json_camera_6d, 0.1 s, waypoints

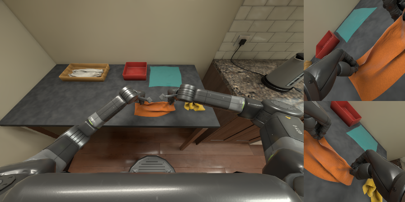R 119 6 660, 0 61 80, -17 -78 60, 0, tips 15 35 125, 22 49 125, 3 51 126, -13 48 122, -28 49 109. L -69 13 710, 0 61 80, -29 76 -58, 0, tips 14 -44 124, 22 -53 126, 2 -50 125, -13 -47 121, -28 -48 109. Base. Head 0 53. Camera 593, 0 -60 -80
{"right": {"position": [0.119, 0.006, 0.660], "rotation": [-0.986, 0.133, -0.098, -0.165, -0.784, 0.598], "gripper": 0.000, "thumb": [0.015, 0.035, 0.125], "index": [0.022, 0.049, 0.125], "middle": [0.003, 0.051, 0.126], "ring": [-0.013, 0.048, 0.122], "little": [-0.028, 0.049, 0.109]}, "left": {"position": [-0.069, 0.013, 0.710], "rotation": [0.956, 0.234, -0.177, -0.294, 0.760, -0.580], "gripper": 0.000, "thumb": [0.014, -0.044, 0.124], "index": [0.022, -0.053, 0.126], "middle": [0.002, -0.050, 0.125], "ring": [-0.013, -0.047, 0.121], "little": [-0.028, -0.048, 0.109]}, "base": [0.000, 0.000, 0.000], "head": [0.000, 0.918]}

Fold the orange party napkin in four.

{"right": {"position": [0.119, 0.005, 0.660], "rotation": [-0.986, 0.129, -0.102, -0.165, -0.776, 0.609], "gripper": 0.000, "thumb": [0.020, 0.074, 0.106], "index": [0.018, 0.028, 0.115], "middle": [0.005, 0.040, 0.120], "ring": [-0.012, 0.047, 0.122], "little": [-0.028, 0.049, 0.109]}, "left": {"position": [-0.071, 0.009, 0.702], "rotation": [0.956, 0.234, -0.176, -0.293, 0.761, -0.579], "gripper": 0.000, "thumb": [0.019, -0.078, 0.105], "index": [0.019, -0.029, 0.115], "middle": [0.005, -0.041, 0.121], "ring": [-0.013, -0.047, 0.121], "little": [-0.028, -0.048, 0.109]}, "base": [0.001, 0.000, 0.000], "head": [0.000, 0.917]}
